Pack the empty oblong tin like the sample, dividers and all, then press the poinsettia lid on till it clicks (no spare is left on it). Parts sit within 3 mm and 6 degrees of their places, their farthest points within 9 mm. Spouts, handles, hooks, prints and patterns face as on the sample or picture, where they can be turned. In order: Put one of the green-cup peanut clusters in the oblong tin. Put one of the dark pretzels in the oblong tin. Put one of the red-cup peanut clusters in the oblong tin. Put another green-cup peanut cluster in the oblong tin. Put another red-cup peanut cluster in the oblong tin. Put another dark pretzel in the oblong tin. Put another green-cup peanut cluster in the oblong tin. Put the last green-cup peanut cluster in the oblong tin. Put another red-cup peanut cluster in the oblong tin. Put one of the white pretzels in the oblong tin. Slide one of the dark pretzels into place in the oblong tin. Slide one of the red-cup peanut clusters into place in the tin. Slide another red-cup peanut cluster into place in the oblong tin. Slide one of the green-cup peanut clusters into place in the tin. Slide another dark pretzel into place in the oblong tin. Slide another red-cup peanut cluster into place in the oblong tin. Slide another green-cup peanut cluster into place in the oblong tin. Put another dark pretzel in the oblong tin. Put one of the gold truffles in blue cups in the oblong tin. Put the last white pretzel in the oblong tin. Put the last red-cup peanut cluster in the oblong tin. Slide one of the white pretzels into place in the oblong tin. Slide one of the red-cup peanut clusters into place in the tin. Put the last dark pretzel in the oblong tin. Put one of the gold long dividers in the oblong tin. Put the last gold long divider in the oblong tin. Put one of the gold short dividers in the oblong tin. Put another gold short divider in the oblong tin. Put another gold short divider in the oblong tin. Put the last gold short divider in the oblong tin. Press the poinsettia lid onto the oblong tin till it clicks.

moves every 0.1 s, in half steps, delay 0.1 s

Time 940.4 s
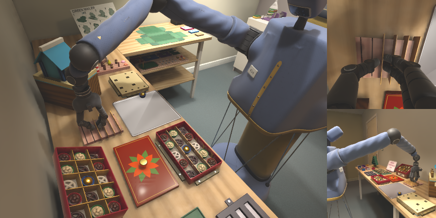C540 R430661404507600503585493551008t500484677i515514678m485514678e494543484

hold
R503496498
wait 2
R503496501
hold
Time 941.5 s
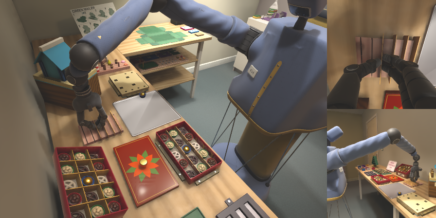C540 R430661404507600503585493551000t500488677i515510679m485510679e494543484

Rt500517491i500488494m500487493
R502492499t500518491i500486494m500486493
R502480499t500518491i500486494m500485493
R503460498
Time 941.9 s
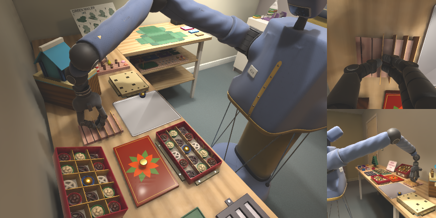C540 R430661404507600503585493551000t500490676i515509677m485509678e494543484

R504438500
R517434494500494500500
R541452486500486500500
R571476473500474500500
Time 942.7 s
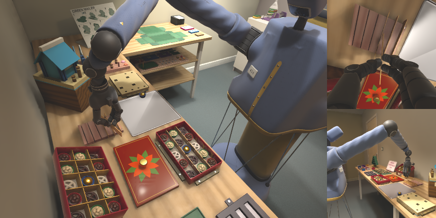C540 R453648396505600504565494575000t500490676i515509677m485509678e500529485

R629502453502450499500
R628502451501450497500
R630500450501450497500e524476463
R629500453499450498500e526474459
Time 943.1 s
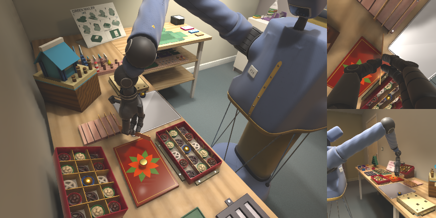C540 R479649386503600506534493594000t500490676i515509677m485509678e504523481

R631500452500450500500e527478454
R629498453500450500500e526482452
R630500450501450497500e529484446
R628500451501450497500e533484443
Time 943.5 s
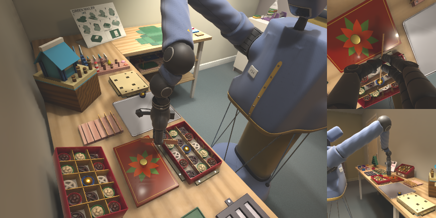C540 R503649377500600507503493600000t500490676i515509677m485509678e511517472

R628502451499450498500e535486440
R627502454499450498500
R622500457499454498500
R598500463499462498500
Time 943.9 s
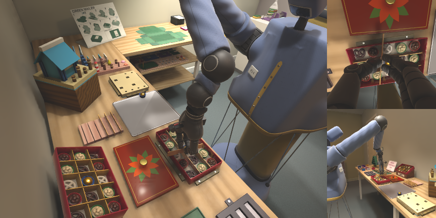C540 R532650366498600507463493593000t500490676i515509677m485509678e519513459

R563500476500476500500
R531500489500488500500
R512498497
hold
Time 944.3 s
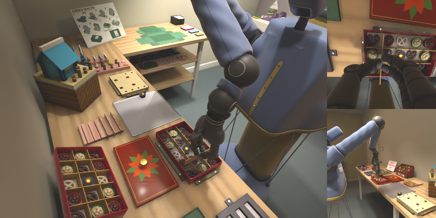C540 R543650361497600506449493586000t500490676i515509677m485509678e525511451

R500498500501500497500
hold
hold
hold
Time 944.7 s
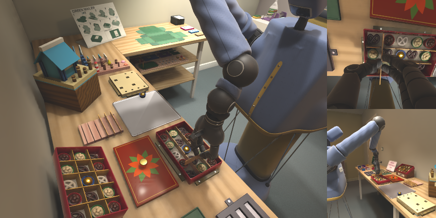C540 R543650361498600506449493586000t500490676i515509677m485509678e524512451

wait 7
R501500497498500501500
R498504497497500502500
R497506495495500503500
R498506497496500505500
R501506497496500505500
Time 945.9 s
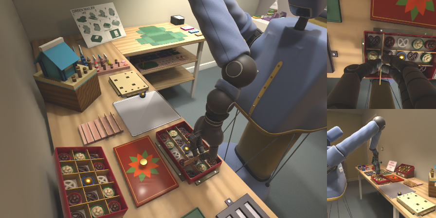C540 R542651361496600504449495586000t500490676i515509677m485509678e523512452

R503506498
R503506501
R503504501
R504504502
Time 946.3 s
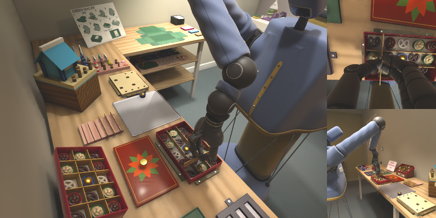C540 R542653361495600503449495586000t500490676i515509678m485509678e523513451

R504506500502500499500
R502508499502500496500
R502510499504500495500
R500510500504500495500
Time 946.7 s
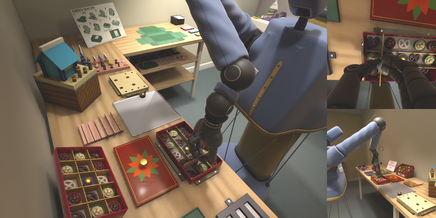C540 R542654360497600504449495586000t500490676i515509678m485509677e523514451

R502510499
R503510501
R502498499
hold
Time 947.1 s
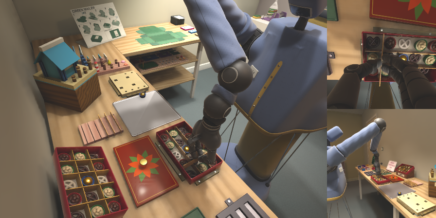C540 R542655361499600505449495586000t500491676i515509678m485509677e522515450

hold
hold
hold
hold
R503490501
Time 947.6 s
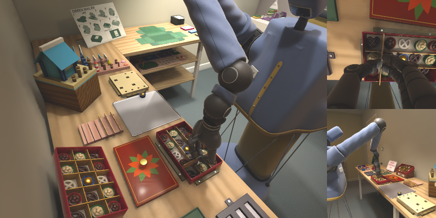C540 R542655360499600505449495586000t500491676i515509678m485509677e522515450

R503482501
R503476501
R503478501
R502486499
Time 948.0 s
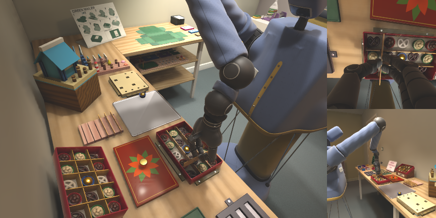C540 R542651361499600505449495586000t500491676i515509678m485509677e523514451

R502494499
hold
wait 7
Rt500516492i500485493m500486494
hold
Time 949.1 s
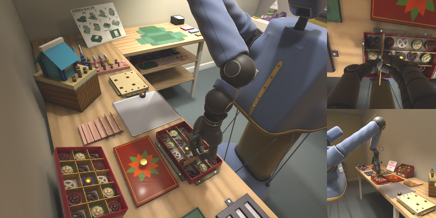C540 R542650361499600505449495586000t500491676i515509678m485509677e523513452

hold
R503502498499498506500
R503506498498496508500
R506508498497498507500
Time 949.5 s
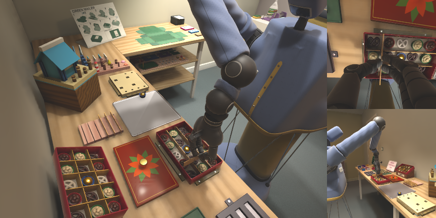C540 R542651360496600505448494585000t500490676i515509678m485509678e523512451

R504508500498500504500
R503506501
R503504501
R503504501
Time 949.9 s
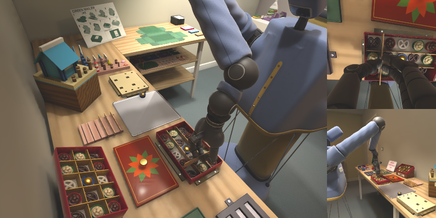C540 R542652360494600504448494585000t500490676i515509678m485509678e524513450

R503504501
R502506499502500496500
R502508499504500495500
R499508498504500495500
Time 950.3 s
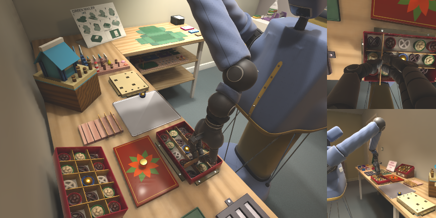C540 R543654360496600505448494585000t500490676i515509678m485509678e523514450

R499508498504500495500
R500508500
R502508499
R502508499
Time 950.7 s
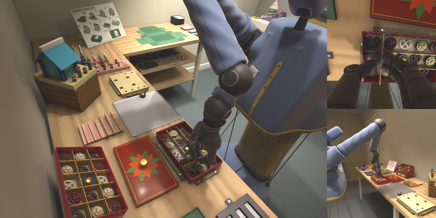C540 R542656360498600507447493585000t500490676i515509677m485509678e522516449

R502510499
hold
R502504499
hold
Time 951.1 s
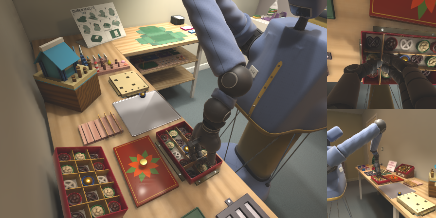C540 R542657360498600507448493585000t500490676i515509677m485509678e522517448

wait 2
Rt500509496i500492497m500492497
Rt500501500i500499500m500499500
Rt500499500i500501500m500501500
Rt500498500i500503500m500503500
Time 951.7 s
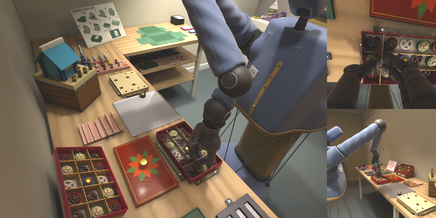C540 R542658360498600507448493585000t500490676i515510678m485509678e522517448

Rt500498499
hold
Rt500499500
Ri500501500m500501500
Rt500498501m500502500
Ri500501500
R503494501i500501500
R503486501t500499500
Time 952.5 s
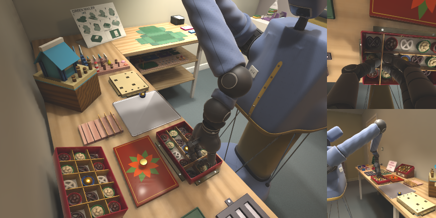C540 R542658360498600507447493585005t500486676i515513678m485514678e522517448

R503476501
R502470499497500499500
R503472498490500495500
R503482498477500486500
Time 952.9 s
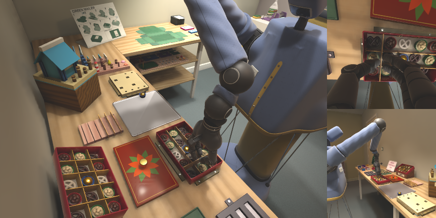C540 R542654360498600506447494585007t500485676i515514678m485514678e522515450

R505492497467500478500e421542603
R503496498463502476500e415556616
R506498498468502480500
R506500498480500487500
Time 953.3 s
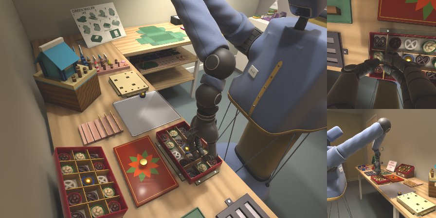C540 R543652359510598486448517584007t500485676i515514678m485514678e510521468

R505504497
R505514497
R503520498
R502524499
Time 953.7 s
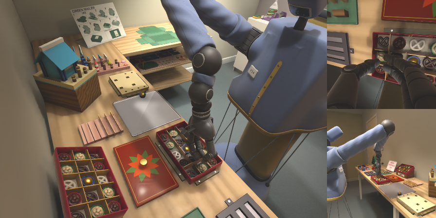C540 R544652358516596477450528582007t500485676i515514678m485514678e504527475

R500520500
R502516499
R502508499498500501500
hold
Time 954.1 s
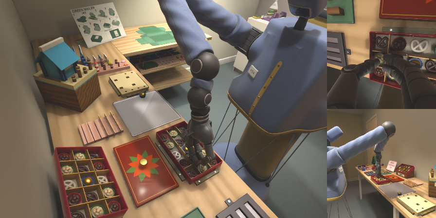C540 R544657358516596477450528582006t500485676i515513678m485514678e503530474

hold
hold
R502502499i500501501
hold
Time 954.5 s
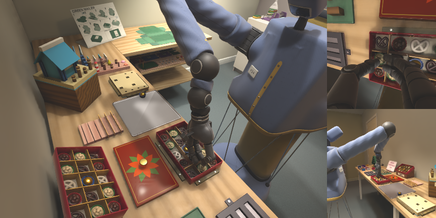C540 R544657359516596476450528582006t500485676i515513678m485513678e502530475

Ri500502501
R503502498m500502501
hold
Ri500503501
hold
R503492501m500502501
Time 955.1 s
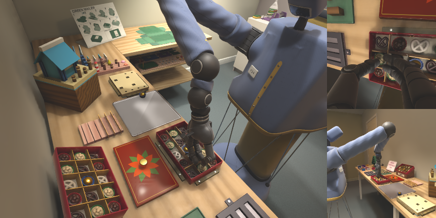C540 R544657358516596477450528582006t500485676i515513678m485513678e502530474

R503480501
R498462501500502500500
R489452505503506501500i500499500m500499500
R461464518504518502500m500499500e505476530
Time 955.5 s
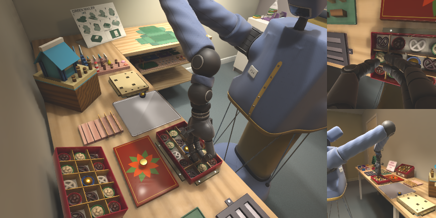C540 R543653359515596477451528582008t500485676i515515678m485515678e503528476

R431484530507530503500e498486537
R406500542508540502500e492498543
R393502548509546503500
R389504550512550504500
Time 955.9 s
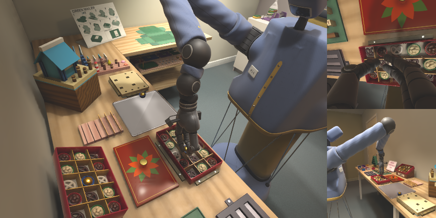C540 R530650365510597478466524591007t500485676i515514678m485514678e503524484

R389500550512550504500
R389502550511548502500
R387502549511548502500
R387504549513550501500e494508516
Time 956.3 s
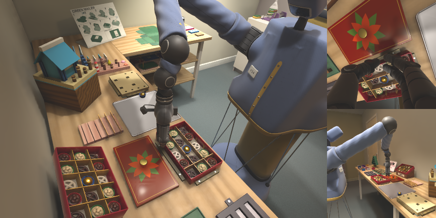C540 R504651377502599484504516599007t500485676i515514678m485514678e501525492

R387504549512550500500e493508512
R387502549511548498500
R387502549511548498500
R388504551512550497500
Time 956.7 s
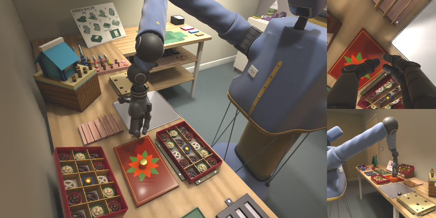C540 R479652388500600492539508592007t500485676i515514678m485514678e500527496

R388504548511550495500
R388502548509548496500
R388502548509548496500e490526480
R393502548508546495500
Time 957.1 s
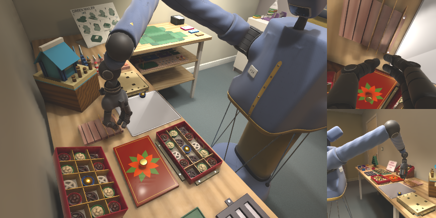C540 R456653399502600499568499573007t500485676i515514678m485514678e497533497

R404502540508542495500
R433500529505528497500
R464498514503516501500
R487496506501506502500
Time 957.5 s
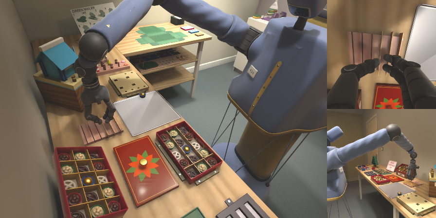C540 R438654407507600502584493553007t500485676i515514678m485514678e495538493

hold
hold
hold
hold
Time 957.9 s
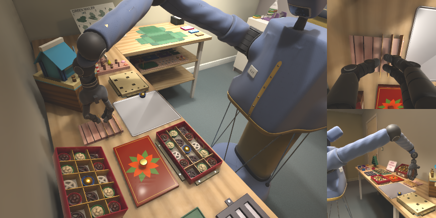C540 R437654408507600502585493552007t500485676i515514678m485514678e495538493

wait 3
R502498499
R502502499
R503510498
R503520498
R502528499
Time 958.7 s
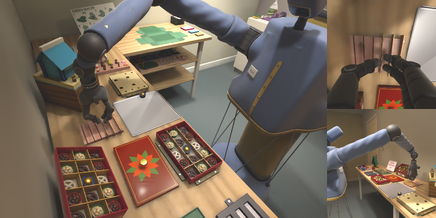C540 R437655408506600502585493552007t500485676i515514678m485514678e494539492

R503528501
R503520501
R502508499
R503502498
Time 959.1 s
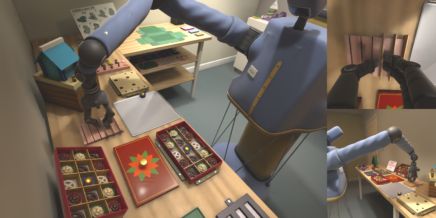C540 R437661408507600502585493552007t500485676i515514678m485514678e493542492

hold
hold
hold
Rt500504501i500494500m500494500
